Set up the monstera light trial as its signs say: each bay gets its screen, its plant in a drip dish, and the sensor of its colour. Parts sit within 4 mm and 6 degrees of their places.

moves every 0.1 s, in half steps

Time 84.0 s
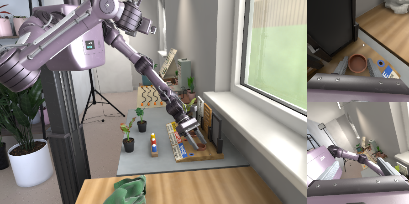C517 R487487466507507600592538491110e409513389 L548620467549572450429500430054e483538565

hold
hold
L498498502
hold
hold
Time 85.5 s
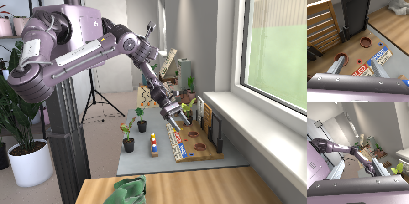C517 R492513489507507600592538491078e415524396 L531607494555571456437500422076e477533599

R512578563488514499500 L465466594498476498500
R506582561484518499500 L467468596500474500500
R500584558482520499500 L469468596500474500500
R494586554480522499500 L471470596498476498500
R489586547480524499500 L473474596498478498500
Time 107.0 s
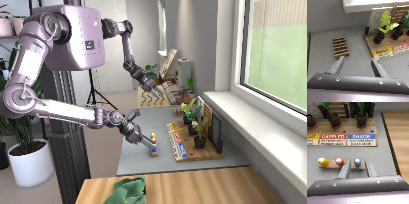C517 R494616467573567513517500401039e393540407 L508590577569569479471500404076e450482638

R510528501
R504516500
R500504500
hold
hold
R498500498500500500478
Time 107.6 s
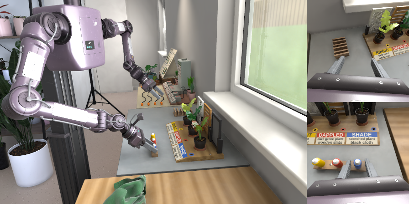C517 R496621468573567513517500401039e394542409 L508590577569569479471500404076e450482638

hold
hold
hold
hold
hold
hold
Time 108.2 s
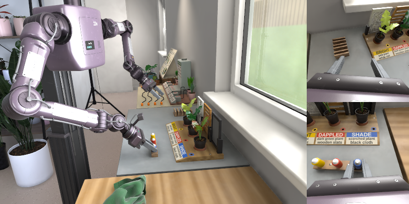C517 R496621468573567513517500401020e394542409 L508590577569569479471500404076e450482638

hold
R498494500
R498478498
R504460496
R529448490
R555446482
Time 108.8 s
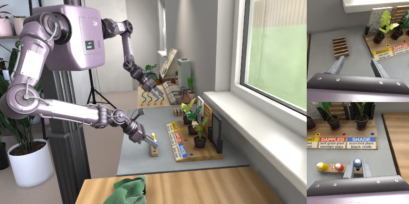C517 R499613467573567513517500401020e395540407 L508590577569569479471500404076e450482638

R576456477
R588474474
R594494470
R592508470
R586516472
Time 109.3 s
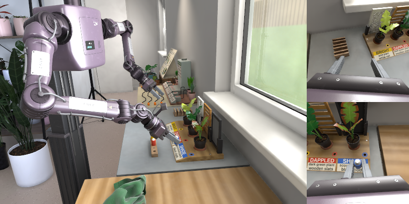C517 R524608459573567513517500401020e409542410 L508591577569569479471500404076e450482638

R576524475
R551528482
R527526488
R506516494
hold
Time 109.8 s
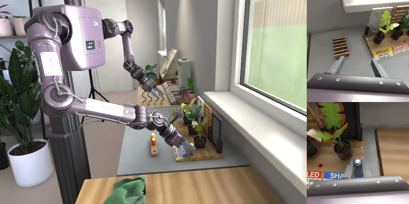C517 R537615455573567513517500401020e419543415 L508591577569569479471500404076e450482638

R496498500
hold
hold
R498502500
R498506500
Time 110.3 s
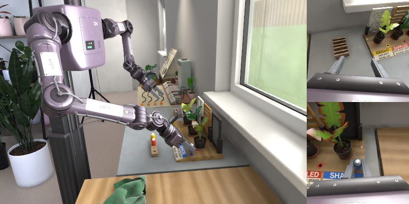C517 R537616456573567513517500401020e419543416 L508591577569569479471500404076e450482638

R496508500
R496510500
R496514498
R496516498
hold
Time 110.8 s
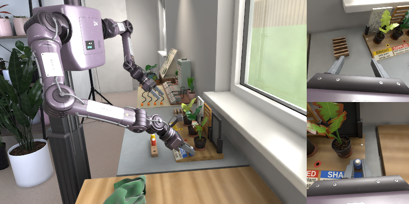C517 R536619456573567513517500401020e420544417 L508590577569569479471500404076e450482638

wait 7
R498498498500500500519
hold
hold
hold
hold
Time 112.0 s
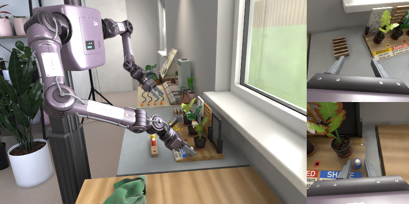C517 R536619455573567513517500401039e420544417 L508590577569569479471500404076e450482638

hold
R484494499
R462488495
R440480500e452496477
R421472515
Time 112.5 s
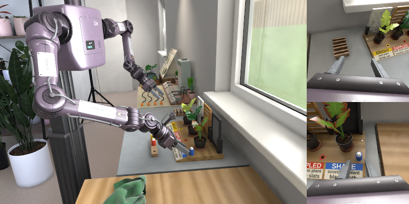C517 R527616456573567513517500401039e414543413 L508590577569569479471500404076e450482638

R412466530
R413462544500496500500
R418464554500494500500
R420470557500492498500
R420484559500490498500
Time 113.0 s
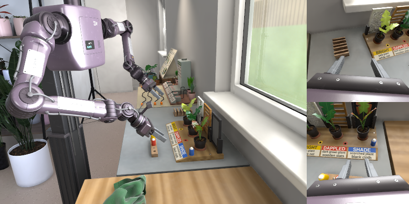C517 R504607469572567516522500402039e399540407 L508591577569569479471500404076e450482638

R420500561500490500500
R432510553502492500500
R449514541502494500500
R470510524
R489504509
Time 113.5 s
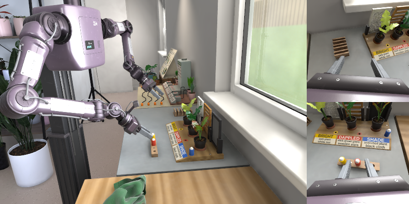C517 R490609481571567521527500404039e393541408 L508590577569569479471500404076e450482638

hold
hold
hold
R502514502
R510528505
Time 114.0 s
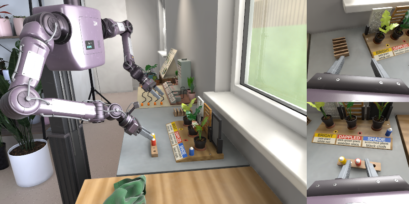C517 R491612481571567521527501404039e394541409 L508590577569569479471500404076e450482638

R516536503
R518538503
R512532503
R506520502
R502510500500498498500
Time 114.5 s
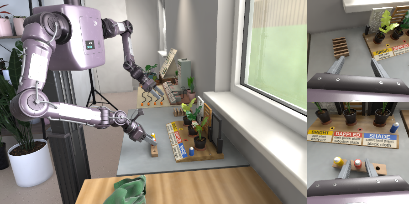C517 R495620482571567521528500404039e397545413 L508591577569569479471500404076e450482638

hold
hold
hold
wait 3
R500500500
hold
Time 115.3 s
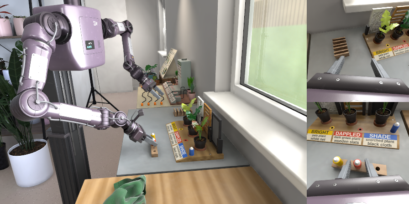C517 R496621482572567521528500404039e398545414 L508590577569569479471500404076e450482638

R498498500
hold
hold
R498500498500500500478
hold
R498498500
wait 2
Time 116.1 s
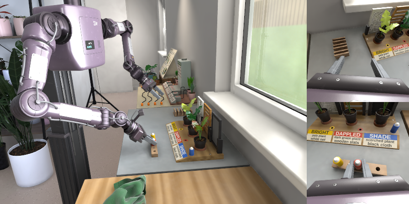C517 R496620482571567521528500404020e398546414 L508590577569569479471500404076e450482638

hold
R498488498
R498470498
R514454501
R538444505e516502503
